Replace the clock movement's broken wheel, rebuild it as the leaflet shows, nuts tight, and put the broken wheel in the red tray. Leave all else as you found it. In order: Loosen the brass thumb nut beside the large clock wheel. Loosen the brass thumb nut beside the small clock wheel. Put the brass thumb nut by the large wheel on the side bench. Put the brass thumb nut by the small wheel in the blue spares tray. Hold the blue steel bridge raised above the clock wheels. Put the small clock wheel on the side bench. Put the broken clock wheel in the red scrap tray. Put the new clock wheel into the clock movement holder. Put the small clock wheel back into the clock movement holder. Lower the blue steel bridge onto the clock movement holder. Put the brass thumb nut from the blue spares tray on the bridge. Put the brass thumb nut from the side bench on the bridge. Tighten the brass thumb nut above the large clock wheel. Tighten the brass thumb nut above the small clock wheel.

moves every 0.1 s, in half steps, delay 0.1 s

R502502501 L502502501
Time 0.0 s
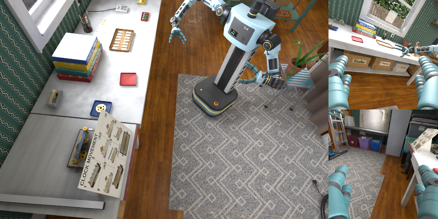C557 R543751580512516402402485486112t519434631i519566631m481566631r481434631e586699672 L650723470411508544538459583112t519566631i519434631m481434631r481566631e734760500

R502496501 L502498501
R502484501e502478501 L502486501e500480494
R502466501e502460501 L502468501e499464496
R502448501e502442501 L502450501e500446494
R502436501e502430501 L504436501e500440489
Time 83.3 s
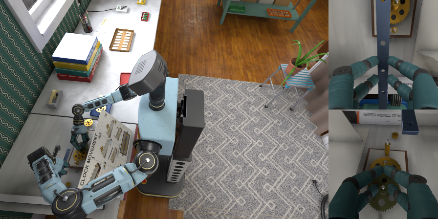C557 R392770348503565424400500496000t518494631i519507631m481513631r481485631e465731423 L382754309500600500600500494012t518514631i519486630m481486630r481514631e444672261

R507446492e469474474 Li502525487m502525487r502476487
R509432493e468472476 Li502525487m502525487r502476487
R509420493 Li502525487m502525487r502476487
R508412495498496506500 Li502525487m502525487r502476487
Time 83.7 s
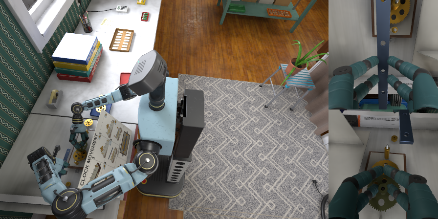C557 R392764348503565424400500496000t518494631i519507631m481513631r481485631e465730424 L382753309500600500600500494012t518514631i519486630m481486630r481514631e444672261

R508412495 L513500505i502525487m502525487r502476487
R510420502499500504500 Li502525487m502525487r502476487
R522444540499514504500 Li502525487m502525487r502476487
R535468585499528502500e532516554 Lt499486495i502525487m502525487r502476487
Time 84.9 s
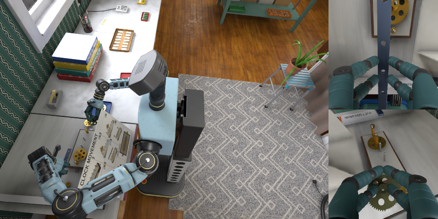C557 R406755392464564432411500546000t518494630i519507630m481513631r481485631e502735457 L382754309500600500600500493012t518514631i519486630m481486630r481514631e444672261

R555522643501558498500e601482528 Li502524487m502525487r502476487
R556522641501560498500e599482514 Li502524487m502525487r502476487
R556522641500562500500e594484500 Li502524487m502525487r502476487
R556520641500564500500e586490486 Li502524487m502525487r502476487
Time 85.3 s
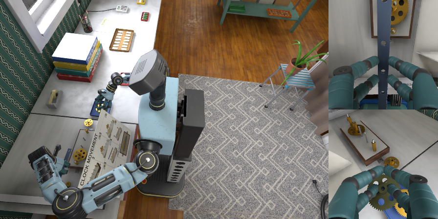C557 R415758418442564449434500575000t518494630i519507630m481513631r481485631e525730461 L383754310500600500600500493012t518514631i519486630m481486630r481514631e444672261

R555520643500566500500e575494474 Li502524487m502525487r502476487
R556520641500566500500i500496499e562500465 Li502524487m502525487r502476487
R557522642500566500500e549506458 Li501524487m502525487r502476487
R557522642500566500500e535514455 Li501524487m501525487r501476487
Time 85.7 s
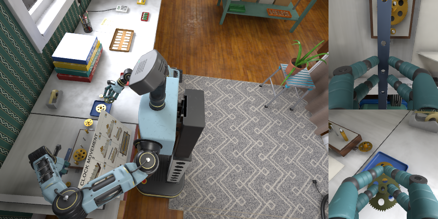C557 R422760439429564470461500592000t518494630i519507630m481513631r481485631e543727455 L383754310500600500600500493012t518514631i519486630m481486630r481514631e444672261

R557522642500566500500e521520454 Li501524487m501525487r501476487
R557522642500566500500e505526455 Li501524487m501525487r501476487
R557522642500566500500e492532457 Li501523487m501525487r501476487
R557522642501566498500e480538461 Li501523487m501525487r501476487
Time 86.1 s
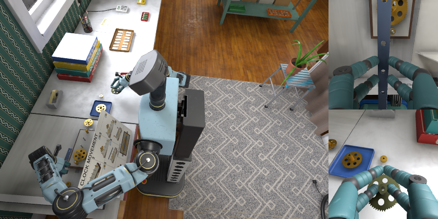C557 R429763462423564496496501600000t518494630i519507631m481513631r481485631e552727445 L383754310500600500600500493012t518514631i519486630m481486630r481514631e444672261

R557522642501566498500e466544464 Li501523488m501525487r501476487
R556520639500564500500e454550469 Li501523488m501525487r501476487
R553520630500560500500e446552474 Li501523488m501525487r501476487
R549518613500554500500e440550483 Li501523488m501525487r501476487
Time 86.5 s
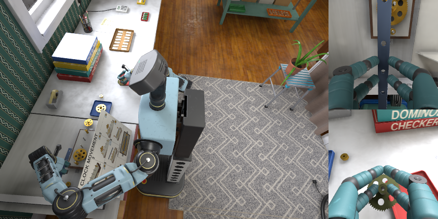C557 R437765485427564523531501595000t518494630i519507631m481513631r481485631e552731438 L383754310500600500600500493012t518514631i519486630m481486630r481514631e444672261

R539516586501544498500 Li501523488m501525487r501476487
R529512561501532498500 Li501523488m501525487r501476487
R519510535 Li501523488m501525487r501476487
Li501523488m501525487r501476487
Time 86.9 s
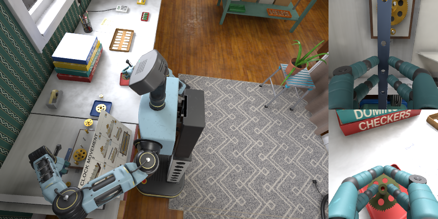C557 R442767498433565537549501587000t518494630i519507631m481513631r481485631e549734435 L383754310500600500600500493012t518514631i519486630m481486630r481514631e444672261

R509506505 Li501523488m501525487r501476487
Li501523488m501524487r501476487
Li501523488m501524487r501476487
Li501523488m501525487r501476487
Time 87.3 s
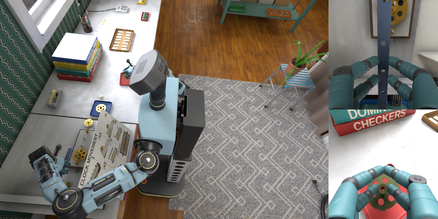C557 R443767499434565538550500587000t518494630i519507631m481513631r481485631e548734435 L383754310500600500600500493012t518514631i519486630m481486630r481514631e444672261

Ri500497498 Li501523488m501524487r501476487
Rt500501499 Li501523488m501524487r501476487
R505504498 Li501523488m501524487r501476487
R508506496i500497499 L504500495i501523489m501524488r501476487
hold
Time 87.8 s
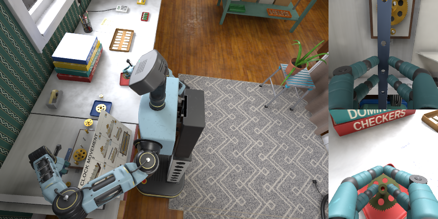C557 R443768498434565538550500587000t518494630i519507630m481513631r481485631e548734434 L383754310500600500600500493012t518514631i519486630m481486630r481514631e444672261

hold
hold
hold
Rt500502500i500497499
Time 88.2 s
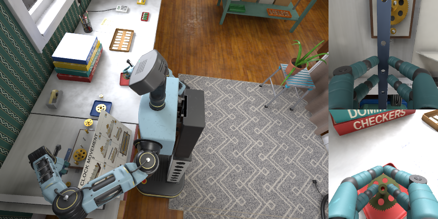C557 R443768498434565538550500587000t518494630i519507630m481513631r481485631e549734434 L383754310500600500600500493012t518514631i519486630m481486630r481514631e444672261

hold
hold
R504508499t500502499
R503516499i500496499
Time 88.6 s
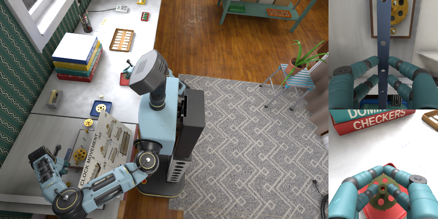C557 R443768498434565538550500587000t518494631i519507630m481513631r481485631e549734434 L383754310500600500600500493012t518514631i519486630m481486630r481514631e444672261

R503528499
R504536499
R505542498
R505540498
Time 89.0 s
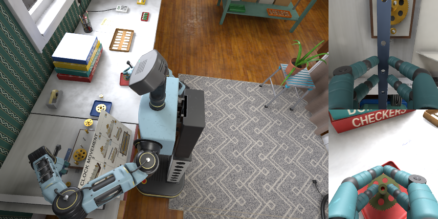C557 R443773498434565538550500587000t518494630i519507631m481513631r481485631e548735434 L383754310500600500600500493012t518514631i519486630m481486630r481514631e444672261

R505534498
R504522499
R504514499
hold
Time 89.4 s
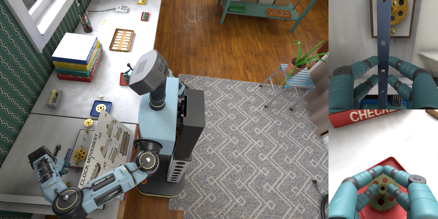C557 R443777498434565538550500587000t518494631i519507631m481513631r481485631e547735434 L383754310500600500600500493012t518514631i519486630m481486630r481514631e444672261

Rr500505499
hold
L505498498
hold
Rt500500499i500499499m500496499r500504499
